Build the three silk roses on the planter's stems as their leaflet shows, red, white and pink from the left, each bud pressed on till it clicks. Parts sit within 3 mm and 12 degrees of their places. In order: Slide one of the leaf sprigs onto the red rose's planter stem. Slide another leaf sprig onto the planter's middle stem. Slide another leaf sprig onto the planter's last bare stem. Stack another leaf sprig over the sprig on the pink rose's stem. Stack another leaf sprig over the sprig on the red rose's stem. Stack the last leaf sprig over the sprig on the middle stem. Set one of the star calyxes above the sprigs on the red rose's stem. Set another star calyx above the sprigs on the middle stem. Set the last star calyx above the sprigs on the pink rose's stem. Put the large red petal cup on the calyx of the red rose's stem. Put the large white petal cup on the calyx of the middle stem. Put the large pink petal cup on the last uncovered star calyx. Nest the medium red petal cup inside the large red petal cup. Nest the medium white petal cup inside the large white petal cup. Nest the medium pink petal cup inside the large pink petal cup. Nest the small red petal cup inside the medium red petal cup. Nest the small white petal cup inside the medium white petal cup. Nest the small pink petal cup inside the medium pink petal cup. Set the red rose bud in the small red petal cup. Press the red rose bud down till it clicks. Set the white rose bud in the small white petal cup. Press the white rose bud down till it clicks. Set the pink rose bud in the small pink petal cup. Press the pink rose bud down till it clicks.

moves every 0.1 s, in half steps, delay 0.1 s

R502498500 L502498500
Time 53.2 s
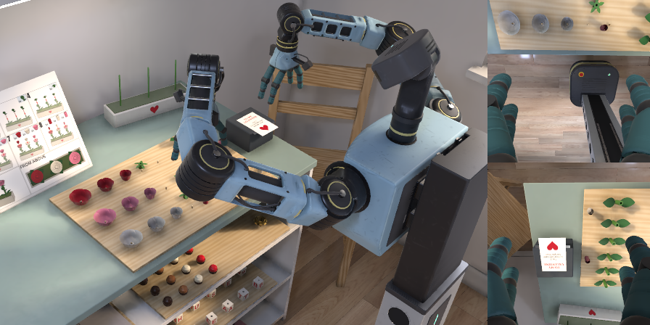C537 R549730649500600500431500427112t519434631i519566631m481566631r481434631e625688650 L495726567500600500569500573111t519566631i519434631m481434631r481566631e500684492

B500499502
B500497507
B499495514
R504500499 B499492522
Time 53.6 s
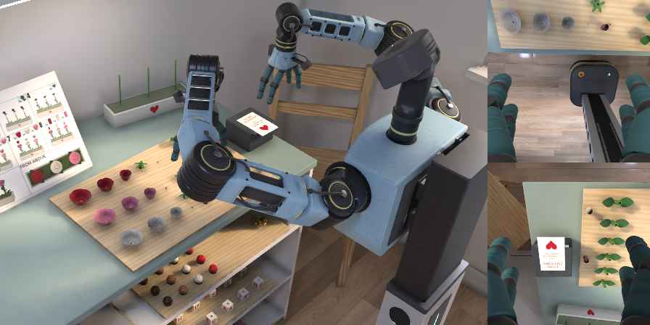C537 R547730649500600500433500426112t519434631i519566631m481566631r481434631e623688651 L495726565500600500567500574111t519566631i519434631m481434631r481566631e502684490

B499489529
B499486536
B499484542
L504500499 B499481548
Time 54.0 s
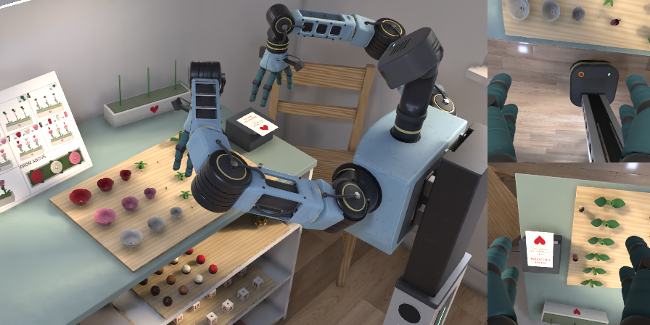C537 R541730645500600500440500420112t519434631i519566631m481566631r481434631e618688654 L496726558500600500560500580111t519566631i519434631m481434631r481566631e508684484

B498479554
B498477560
L504498499 B499476565
B499474569
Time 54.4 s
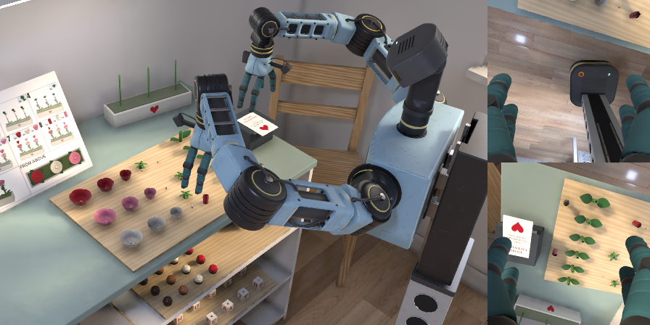C537 R530730637500600500454500411112t519434631i519566631m481566631r481434631e605688659 L501727543500600500546500589111t519566631i519434631m481434631r481566631e524684474

B499472573
B498470576
B498470579
B499469581
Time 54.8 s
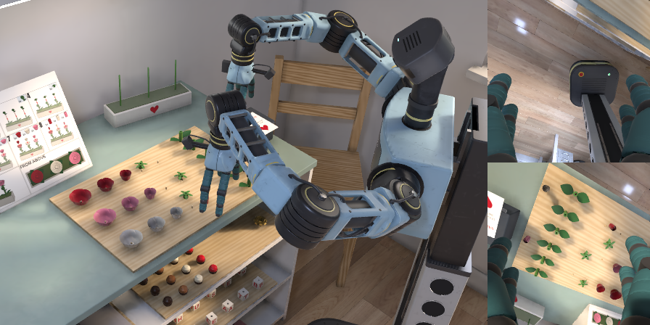C537 R517730624500600500475500403112t519434631i519566631m481566631r481434631e585688662 L509727526500600500525500597111t519566631i519434631m481434631r481566631e547684464

B499468583
B499468584
B499468584
B499468583
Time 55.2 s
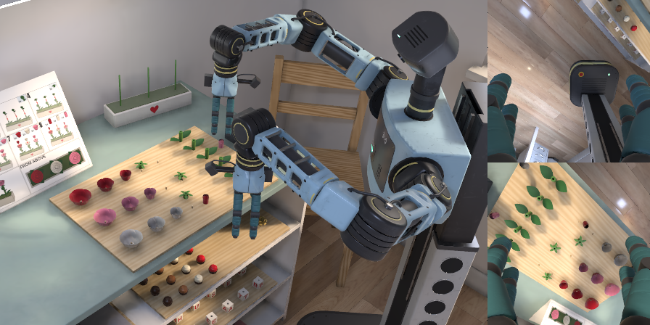C537 R507730607500600500500500400112t519434631i519566631m481566631r481434631e564688660 L524727510500600500500500600111t519566631i519434631m481434631r481566631e576684459

B498469582
B498470580
B499470578
B499471575
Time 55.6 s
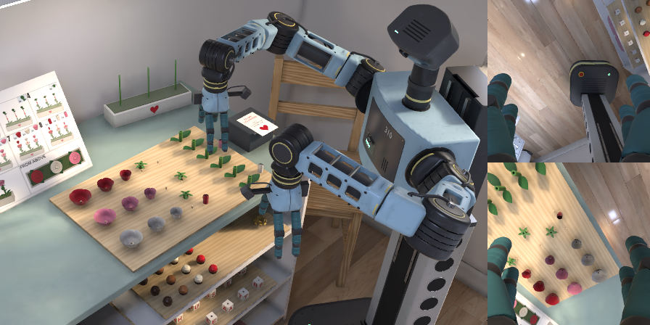C537 R501730588500600500525500403112t519434631i519566631m481566631r481434631e543688653 L542726498500600500475500597111t519566631i519434631m481434631r481566631e605684461

B499473571
B498475567
B498476563
B499478558
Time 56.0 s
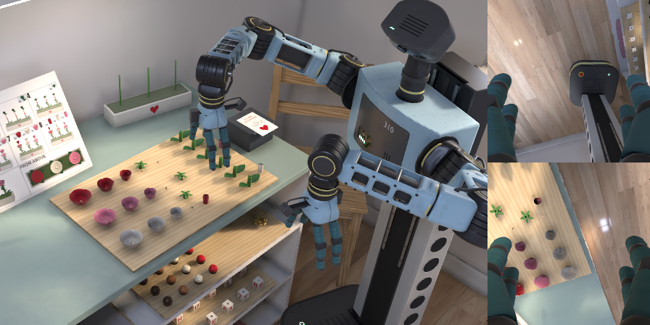C537 R500730570500600500545500411112t519434631i519566631m481566631r481434631e527688643 L559727491500600500455500589111t519566631i519434631m481434631r481566631e629684469

B499480552
B499482546
B499485540
B499488533
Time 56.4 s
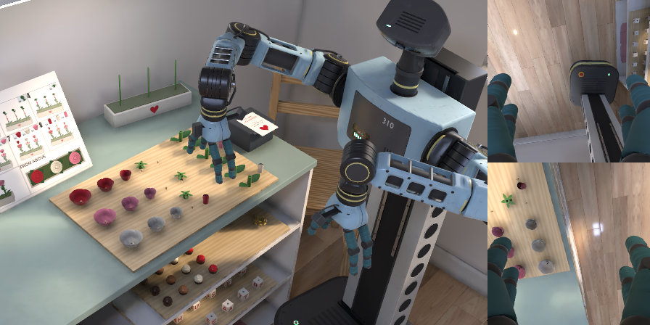C537 R502730558500600500558500419112t519434631i519566631m481566631r481434631e516688633 L572726489500600500442500581111t519566631i519434631m481434631r481566631e646684478

B499490526
B499492519
B499495512
hold
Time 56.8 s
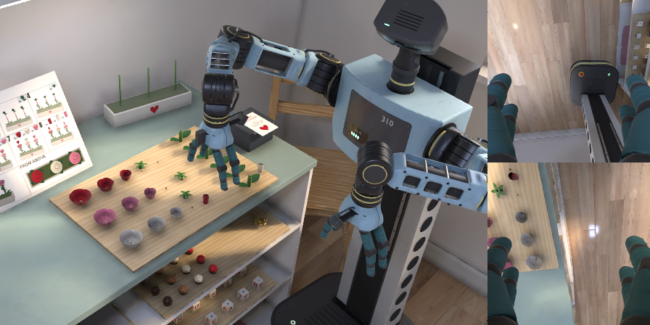C537 R503730552500600500564500423112t519434631i519566631m481566631r481434631e511688627 L579726489500600500436500577111t519566631i519434631m481434631r481566631e654684485

hold
hold
hold
hold
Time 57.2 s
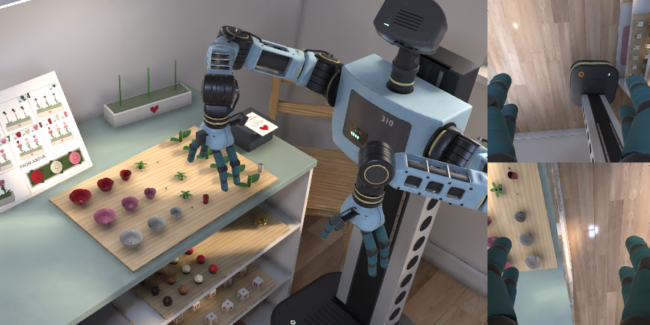C537 R504730552500600500564500423112t519434631i519566631m481566631r481434631e511688627 L579727488500600500436500577111t519566631i519434631m481434631r481566631e654684485

hold
R501500504
R500506510499494496500
R495518521496484488500
R492530540491470479500
R487544559486458472500
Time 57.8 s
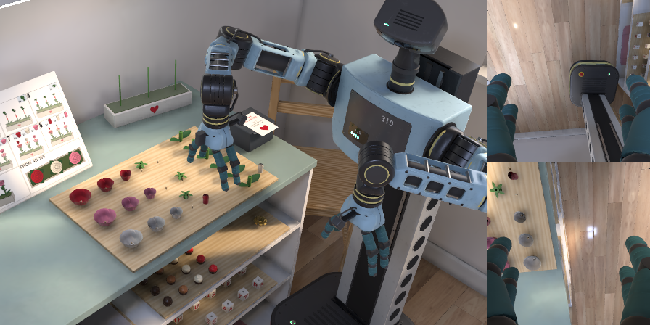C537 R503732554504600499568497427112t519434631i519566631m481566631r481434631e510690631 L579727488500600500436500577111t519566631i519434631m481434631r481566631e654684485

R486554579477448467500
R485562599471440466500e489574613
R485566617461434467500e499582628
R490566635453430471500e518578645
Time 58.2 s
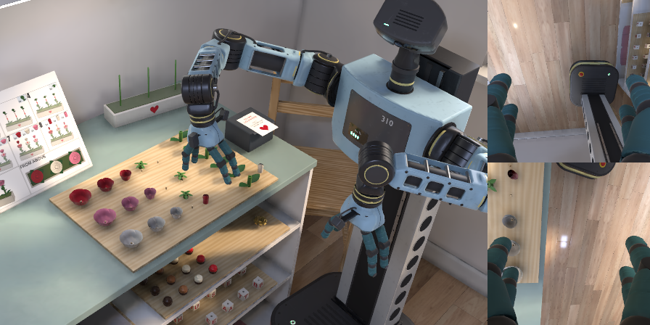C537 R502739564521597491582478448112t519434631i519566631m481566631r481434631e508698643 L579727488500600500436500577111t519566631i519434631m481434631r481566631e654684485

R494562649444428480500e538564660
R502556661440430491500e567544662
R511544668439432501500
R521532667443436513500
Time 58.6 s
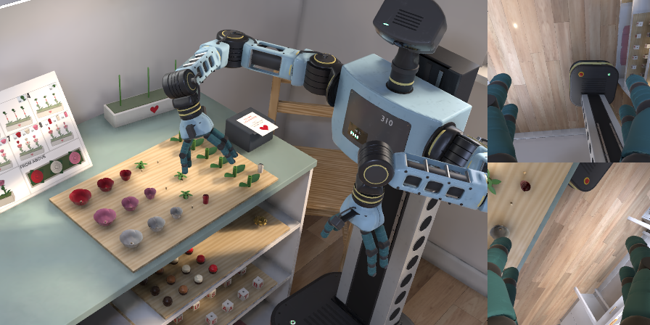C537 R501750587539589475591458494112t519434631i519566631m481566631r481434631e514709669 L579727489500600500436500577111t519566631i519434631m481434631r481566631e654684485

R530520659449438522500e610476629 Le496500499
R536508648458442529500e615454606
R540498634466444531500e614436586
R541490615474448532500e604430561
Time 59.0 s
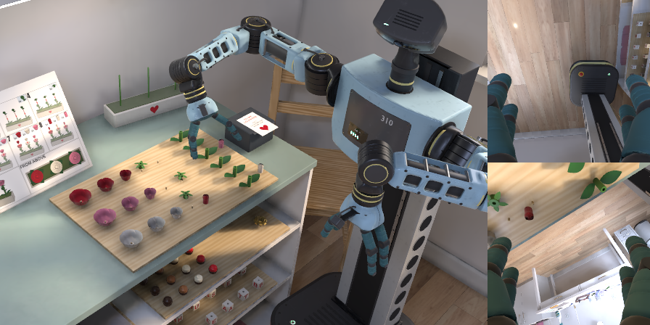C537 R505755614542583463588473538112t519434631i519566631m481566631r481434631e532707692 L579726489500600500436500577111t519566631i519434631m481434631r481566631e654685485

R538486593482454529500e591434543
R535486574488460526500e572440524
R528486552493468519500e555452514
R519490534496478513500e535462505
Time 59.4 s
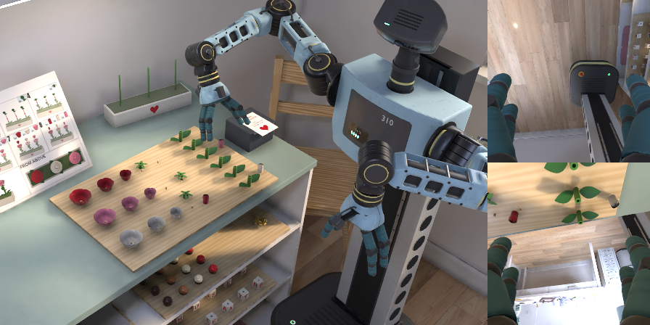C537 R512753632536586463576496565112t519434631i519566631m481566631r481434631e551694702 L579726489500600500436500577111t519566631i519434631m481434631r481566631e654685485

R511494519
hold
hold
hold
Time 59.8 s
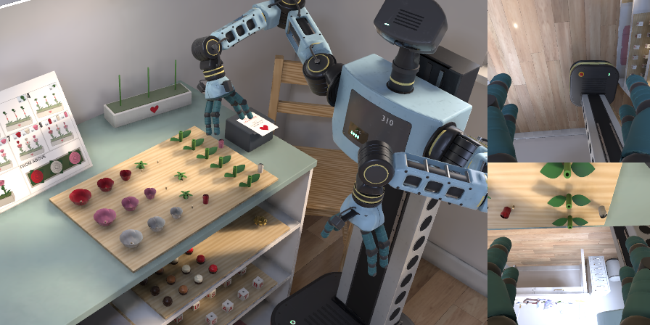C537 R513752635535586464571500570112t519434631i519566631m481566631r481434631e553691702 L579726489500600500436500577111t519566631i519434631m481434631r481566631e654685485

hold
hold
R504498499
hold
hold
R504498501
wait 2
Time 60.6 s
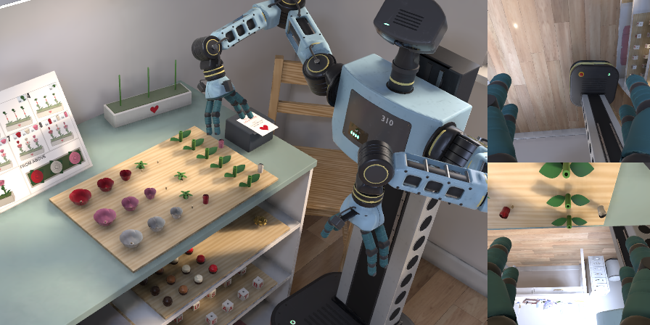C537 R514752635535586464571500570112t519434631i519566631m481566631r481434631e554691702 L579726489500600500436500577111t519566631i519434631m481434631r481566631e654685485

hold
R504502497t500503500i500497500m500497500r500503500
R504504497500498500500t500512500i500488500m500488500r500512500
R506508497t500512500
R506508497t500511500i500489500m500489500r500511500
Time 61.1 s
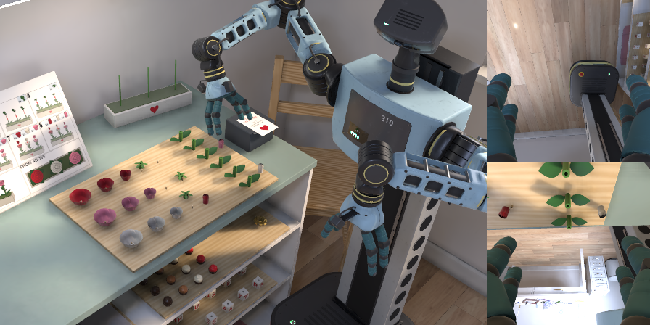C537 R514752635536586465571500570100t519442632i519559632m481559632r481441632e554691702 L579726489500600500436500577111t519566631i519434631m481434631r481566631e654685485

R507508495500498502500t500511500i500490500m500489500r500511500
R507508495t500511500i500489500m500489500r500511500
R507514495500496500500t500511500i500489500m500489500r500511500
R509518493500496500500t500511500i500490500m500490500r500511500
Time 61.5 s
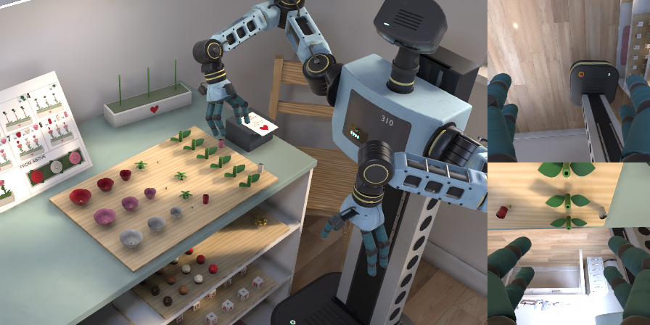C537 R515754634535587465570500571074t519456631i519546632m481546632r481454632e553691702 L579726489500600500436500577111t519566631i519434631m481434631r481566631e654685485

R509522493500496500500t500511500i500489500m500489500r500511500
R509524493500496500500t500512500i500489500m500489500r500511500
R509526493500496500500t500512499i500489499m500489499r500511499
R511526490500494500500t500512499i500488499m500488499r500512499
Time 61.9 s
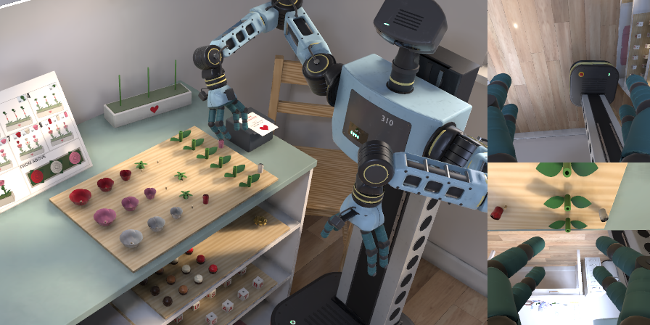C537 R516758633537587466568500573047t519470632i519534632m481534632r481467632e552692701 L579726489500600500436500577111t519566631i519434631m481434631r481566631e654685485

R511528490t500506500i500488500m500488500r500512500
R511530492500494502500t500504500i500495500m500495500r500505500
R509530493i500495500m500495500r500505500
R509532493500494502500t500503499i500496499m500496499r500504499
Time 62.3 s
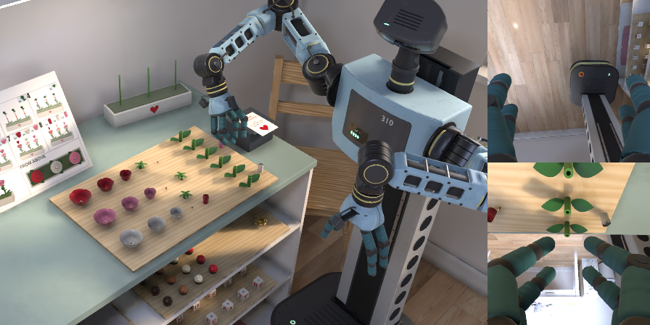C537 R517764631538587467566500575027t519479631i519523631m481523631r481478631e549693700 L579726489500600500436500577111t519566631i519434631m481434631r481566631e654685485

R509532493t500507498i500490497m500490497r500510497
R509532495498494500500t500502500i500497499m500497499r500503499
R507528495t500498501i500501501m500501501r500498501
R506524497500496500500
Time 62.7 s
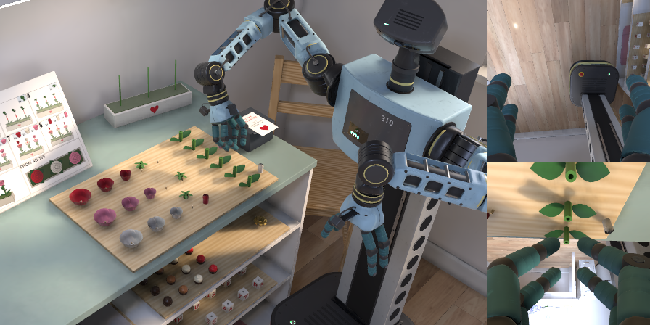C537 R518768630539587468564500577017t519483630i519517630m481517630r481484630e547694700 L579726489500600500436500577111t519566631i519434631m481434631r481566631e654685485

R504522497r500497501
R504520497500498502500
R506520497500498502500m500501500
R506518497
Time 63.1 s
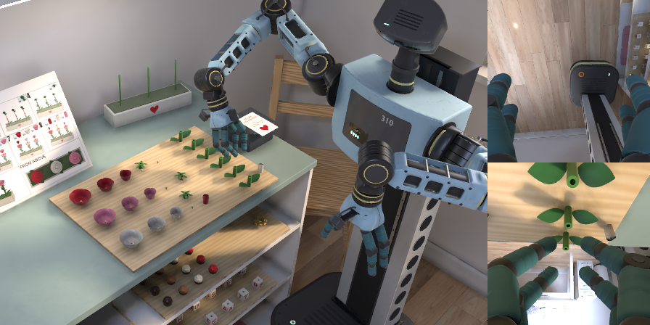C537 R519772630539587469562500578023t519480631i519520631m481519631r481480631e545695699 L579726489500600500436500577111t519566631i519434631m481434631r481566631e654685485

R504514497500498500500
R502510500
R502506500
R502504502
